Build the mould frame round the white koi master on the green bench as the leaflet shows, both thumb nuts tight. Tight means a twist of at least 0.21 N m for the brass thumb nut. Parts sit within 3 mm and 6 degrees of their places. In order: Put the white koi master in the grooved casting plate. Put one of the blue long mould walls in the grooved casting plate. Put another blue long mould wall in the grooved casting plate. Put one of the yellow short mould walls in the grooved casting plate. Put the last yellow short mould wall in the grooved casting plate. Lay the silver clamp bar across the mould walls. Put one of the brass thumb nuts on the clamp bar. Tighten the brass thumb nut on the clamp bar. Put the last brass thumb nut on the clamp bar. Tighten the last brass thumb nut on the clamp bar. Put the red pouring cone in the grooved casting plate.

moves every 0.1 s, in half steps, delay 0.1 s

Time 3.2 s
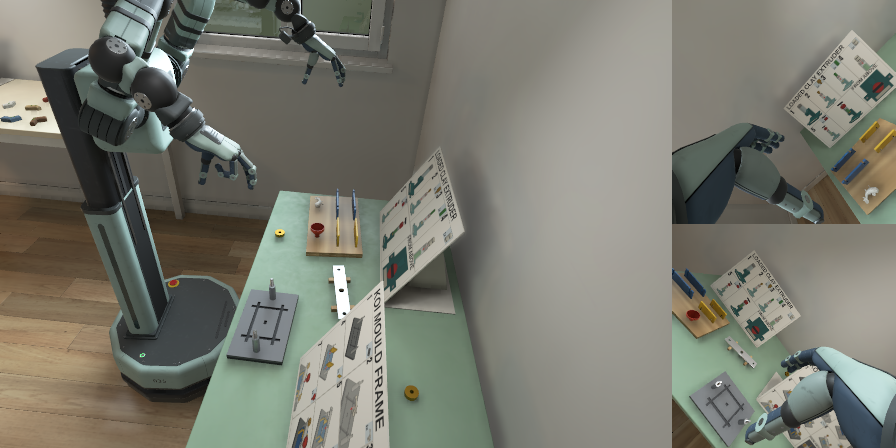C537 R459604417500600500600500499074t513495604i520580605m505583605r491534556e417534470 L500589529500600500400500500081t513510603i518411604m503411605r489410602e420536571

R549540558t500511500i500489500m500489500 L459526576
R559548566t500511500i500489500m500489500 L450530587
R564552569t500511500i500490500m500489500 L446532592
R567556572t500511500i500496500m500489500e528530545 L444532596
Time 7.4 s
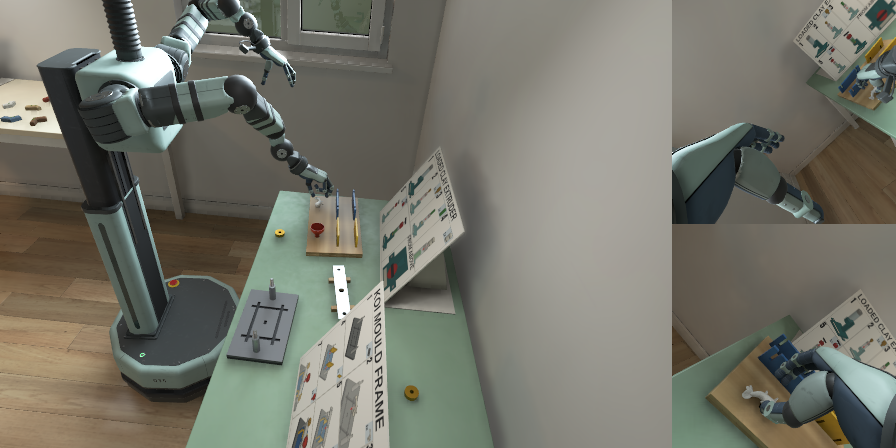C537 R502684530514599499599486498032t513517604i520561606m505562605r491534555e450589490 L462615598500600500400500500081t513510603i518411604m503411605r489410602e392568643

R496524498 L497498497
R496520498
hold
R499502499
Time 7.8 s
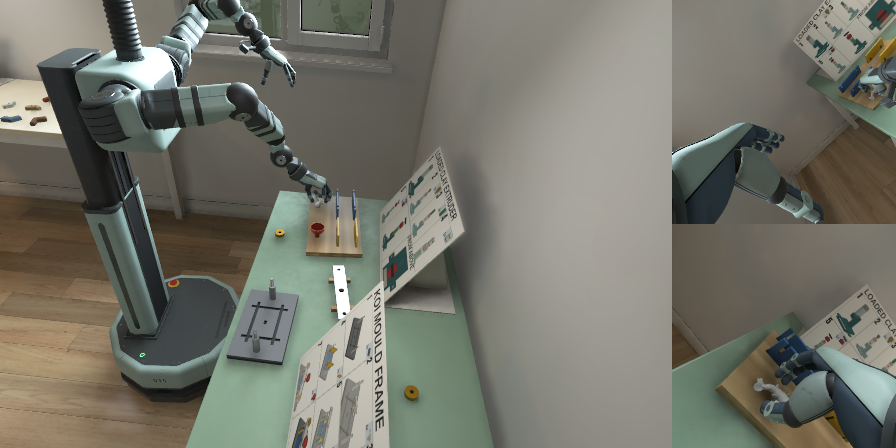C537 R502688530514599499599486498032t513517604i520561606m505562605r491534555e450593491 L462615598500600500400500500081t513510603i518411604m503411605r489410602e392568643

hold
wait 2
R499500499t500503500i500496500m500497500
Rt500505500i500494500m500495500
Ri500494500m500495500
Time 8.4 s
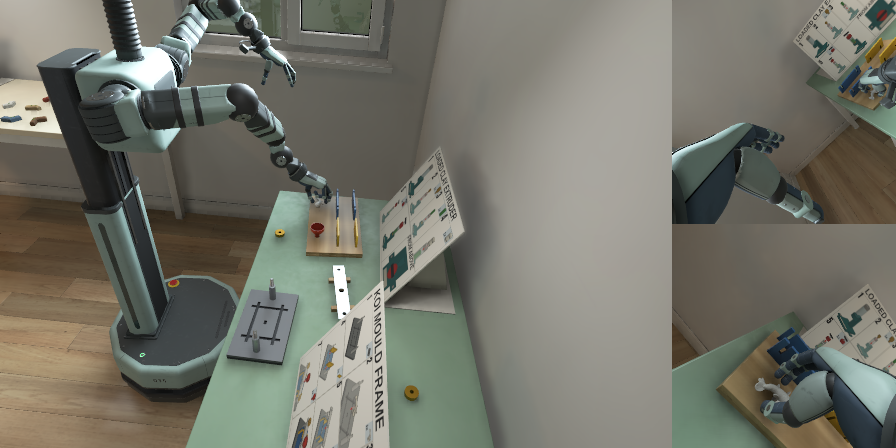C537 R502688530514599499599486498027t513519604i520558606m505559605r491534555e450593491 L462615598500600500400500500081t513510603i518411604m503411605r489410602e392568643

R499498499t500504500i500494500m500495500
Rt500504500i500494500m500495500
Rt500504500i500494500m500495500
Rt500504500i500494500m500495500
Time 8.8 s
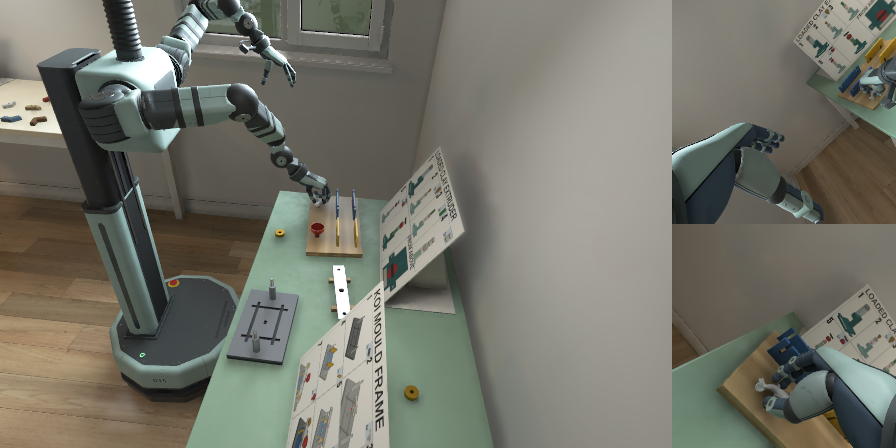C537 R502688530514599499599486498015t513524604i520551606m505553605r491534555e450593491 L462615598500600500400500500081t513510603i518411604m503411605r489410602e392568643

Rt500504500i500494500m500495500
Rt500504500i500494500m500495500
Rt500501499i500497499m500499499
Rt500503499m500498499r500500499
